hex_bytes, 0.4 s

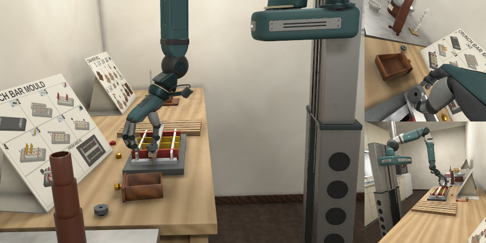R -121 328 988, 0 100 0, -90 0 -43, 40, tips 12 18 124, 23 72 125, 6 74 125. Base. Camera 412, -1 26 97, 100 5 0

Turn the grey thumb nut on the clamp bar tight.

9367CF8007F47FD76595981C80D7FF800800800800800800800800800
